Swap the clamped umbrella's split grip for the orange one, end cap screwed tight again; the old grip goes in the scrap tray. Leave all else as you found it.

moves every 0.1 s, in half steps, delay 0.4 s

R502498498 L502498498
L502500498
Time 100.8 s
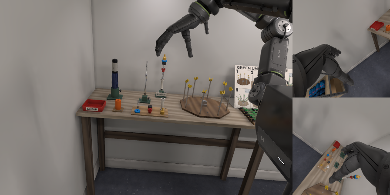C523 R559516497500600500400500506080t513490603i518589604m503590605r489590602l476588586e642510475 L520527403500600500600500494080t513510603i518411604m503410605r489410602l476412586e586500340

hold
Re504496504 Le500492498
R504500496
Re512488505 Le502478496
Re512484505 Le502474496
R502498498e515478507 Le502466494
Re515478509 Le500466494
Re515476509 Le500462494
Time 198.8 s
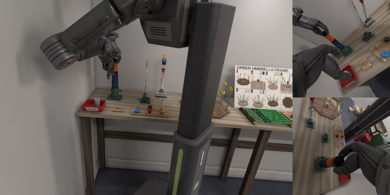C523 R450571563481598512579522442038t513514605i520565606m505565606r492534556l482533550e503490558 L452580506500600500494500400060t513497604i520425605m506425605r491467556l482467550e429533412

hold
R504498500500504500500t500504500i500496500m500496500
R504498500500506500500t500505500i500494500m500494500
R504498500500508500500t500505500
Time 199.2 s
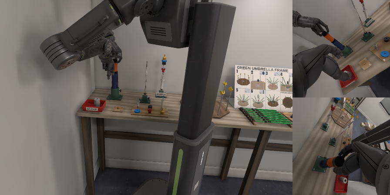C523 R451571564480598508590522462038t513514605i520565606m505565606r492534556l482533550e500487555 L452580506500600500494500400060t513497604i520425605m506425605r491467556l482467550e429533412

R504498500500508502500t500505500i500494500m500494500
R502498500500510502500t500504499i500497499m500497499
R502498498500518500500t501511497i499494498m500495497r500500498l500501498
R502500498500558500500t502518495i499491497m500492496l501500498
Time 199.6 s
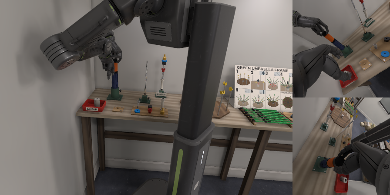C523 R451571564481598509589521461031t513517605i520561606m505561606r492534556l482533550e500487555 L452580506500600500494500400060t513497604i520425605m506425605r491467556l482467550e429533412

R500498496500602500500t502518495m500491497r500500497l501500498e530528528
R500498496500638502500i499490498l501501498
R500498498500650502500r500500498l501500498
R500498498500654500500t503517496r500500498l500500498e570514553
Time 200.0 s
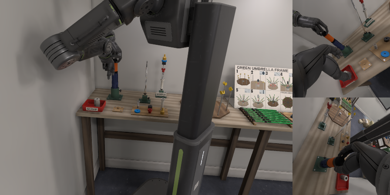C523 R451571564481598510586522454028t512519604i520560605m505560605r492534555l482533549e501487556 L453580506500600500494500400060t513497604i520425605m506425605r491467556l482467550e429533412

R498498498498656500500r500500498l500500498
R498498500498656502500
R498498500500656502500r500500498l500500498
R500498502500656502500e556468532
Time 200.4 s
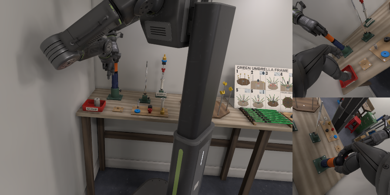C523 R451571564493597521531522408027t511520604i520560605m505559605r492534552l483533546e507490562 L453580506500600500494500400060t513497604i520425605m506425605r491467556l482467550e429533412

R500498502500654502500e542460521
R500498502500646504500r500501498l500501499
R500498500500636504500
R500498502500624502500e449410459
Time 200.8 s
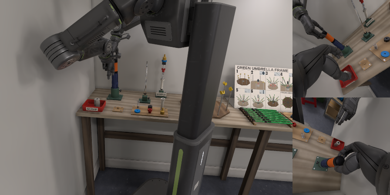C523 R450571564513597519447523418027t512519604i520560605m505559605r492534550l482533544e519489570 L453580506500600500494500400060t513497604i520425605m506425605r491467556l482467550e429533412

R502498502498614500500e457438465
R502498502498606500500e485482487
R504498500500610500500e509530511
R504498502500626502500t504518495r500501499l500501500e522570525
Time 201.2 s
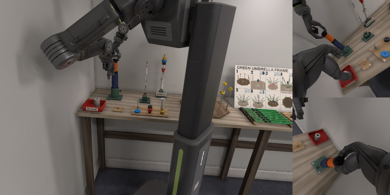C523 R450571564521598504404522484027t512519604i520560605m505559605r492534548l482534543e522479571 L453580507500600500494500400060t513497604i520425605m506425605r491467556l482467550e429533412

R504498504502642502500e520592523
R506498504502654502500
R506498502500658500500e463552483
R506498500500658498500e442524466
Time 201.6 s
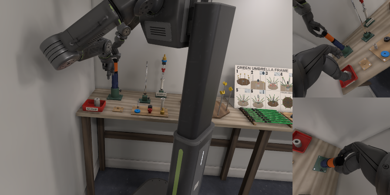C523 R450571564520597490413523543027t511519604i520559605m505559605r492535548l482534543e519473568 L452580506500600500494500400060t513497604i520425605m506425605r491467556l482467550e429533412

R506498498500658498500e429500453
R508498497500658498500e424488445
R506498498500658498500e432490445
R506498496500658498500e443510452
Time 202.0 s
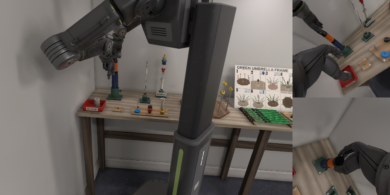C523 R451571564504598479476522595027t513519605i520559605m505558605r492535547l482535543e519485570 L453580506500600500494500400060t513497604i520425605m506425605r491467556l482467550e429534412

R504496496500634498500e457514463 Le500500504
R504498496498588500500
R504498498498542500500
hold
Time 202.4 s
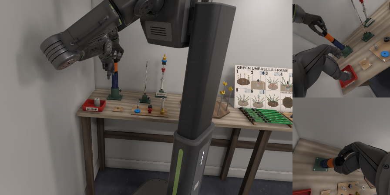C523 R451572564486598483559522578027t512519604i520559605m505558605r492535547l482535543e508484562 L452580506500600500494500400060t513497604i520425605m506425605r491467556l482467550e429533412

Rt506519495r499501500
hold
Rt505515496i499493498m500494498
R502498500498498500500t501506499i499497499m500498499r501500500
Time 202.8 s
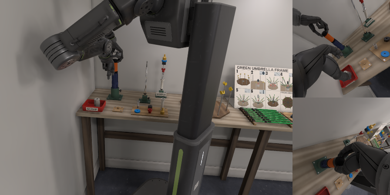C523 R451572564480598492589522541027t512519604i520559605m505559605r492535547l482535543e503486558 L452580506500600500494500400060t513497604i520425605m506425605r491467556l482467550e429533412

R502498500498494500500t499500500i500501500m500501500r501499500
R502498500498490500500t499499500i500501500m500501500
R502498500498482500500t500498500i500501500m500502500
R502498502500446500500t500498500i500502500m500502500
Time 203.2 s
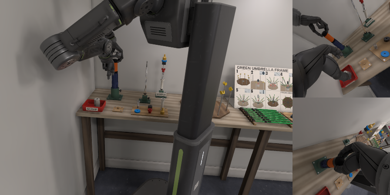C523 R451571564480598492589521540027t513519604i520559605m505559605r491536547l482535543e503486558 L452580506500600500494500400060t513497604i520425605m506425605r491467556l482467550e429533412

R500498502500400500500t500496500i500504500m500504500e511472509
R500498502500366500500i500503500
R500498500500350500500t500498500r500500501l500500501
R500498498500346500500r500498503l501498503e555494544
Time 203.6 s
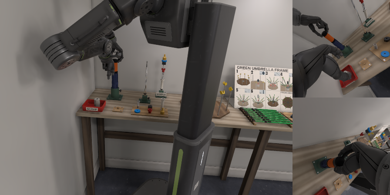C523 R451571564481598490586522546032t512517605i520561605m505561605r492535547l482535543e503485558 L452580506500600500494500400060t513497604i520425605m506425605r491467556l482467550e429533412

R500498498500344500500t501500500r500499505l500499503e576526559
R498498498500344500500l500498504e586546562
R498500498500346500500r499500502l500499503
R498498498500346502500t500501500r499500504l501499503
